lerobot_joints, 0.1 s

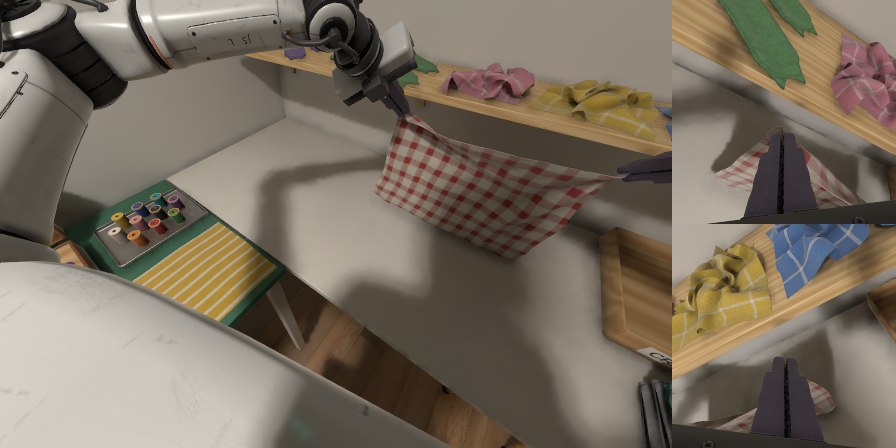R joints 103 62 -85 119 -119 75 -75, 577 -265 1077, 77 0 -64, -45 -71 -55, 2. L joints 108 40 -95 95 -105 52 -96, 658 106 1077, 70 -33 -63, 11 -83 55, 2. Torso joints 313. Base. Head 24 49. Camera 141 32 1278, 60 26 -76, 41 -91 0
{"right_j1.pos": 103.2, "right_j2.pos": 61.8, "right_j3.pos": -84.7, "right_j4.pos": 118.8, "right_j5.pos": -119.2, "right_j6.pos": 74.7, "right_j7.pos": -74.8, "right_grip.pos": 1, "left_j1.pos": 107.6, "left_j2.pos": 39.8, "left_j3.pos": -95.4, "left_j4.pos": 94.8, "left_j5.pos": -105.2, "left_j6.pos": 51.8, "left_j7.pos": -96.0, "left_grip.pos": 1, "t1.pos": 312.7, "forward.pos": 0.0, "left.pos": 0.0, "turn_left.pos": 0.0, "pan.pos": 24.0, "tilt.pos": 49.3}

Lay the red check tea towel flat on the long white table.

{"right_j1.pos": 102.3, "right_j2.pos": 61.9, "right_j3.pos": -85.1, "right_j4.pos": 118.7, "right_j5.pos": -120.3, "right_j6.pos": 73.7, "right_j7.pos": -74.6, "right_grip.pos": 0, "left_j1.pos": 106.7, "left_j2.pos": 39.6, "left_j3.pos": -95.7, "left_j4.pos": 94.5, "left_j5.pos": -106.2, "left_j6.pos": 51.0, "left_j7.pos": -95.8, "left_grip.pos": 0, "t1.pos": 312.7, "forward.pos": 0.2, "left.pos": 0.1, "turn_left.pos": 0.0, "pan.pos": 23.9, "tilt.pos": 49.3}
